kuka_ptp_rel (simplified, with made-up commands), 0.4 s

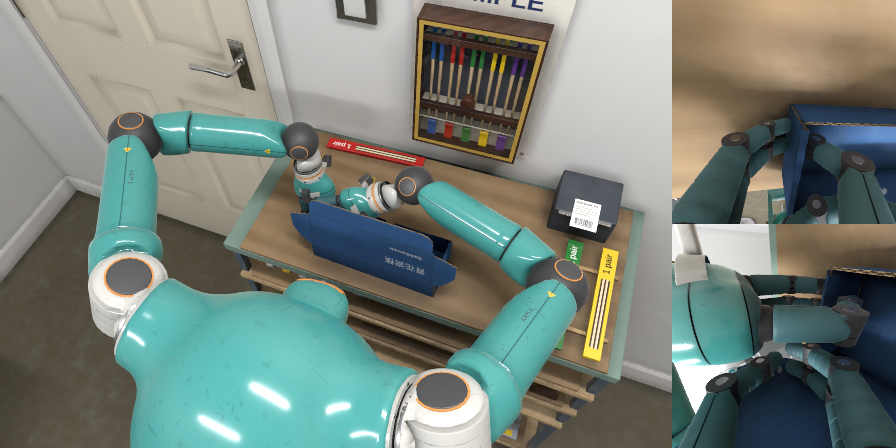R joints 74 37 -64 98 115 -49 134, 378 122 953, -29 81 -52, 4 -53 -85, 3, tips 0 -10 145, 12 10 146, -12 9 146. L joints 88 58 -80 107 -86 73 -24, 429 128 884, -7 -14 -99, 1 -99 14, 0, tips 0 18 143, 12 1 145, -12 0 144. Torso joints 470. Base. Camera -128 -234 1855, 48 29 -83, 39 -92 -9

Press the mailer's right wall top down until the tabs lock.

R: PTP_REL {A1 0.34, A2 -0.51, A3 -0.21, A4 -0.44, A5 -0.06, A6 0.16, A7 0.14}
R: GRIP(5.4)
L: PTP_REL {A1 -0.01, A2 0.01, A3 0.01, A4 -0.09, A5 0.02, A6 -0.01, A7 -0.10}
L: GRIP(0.0)
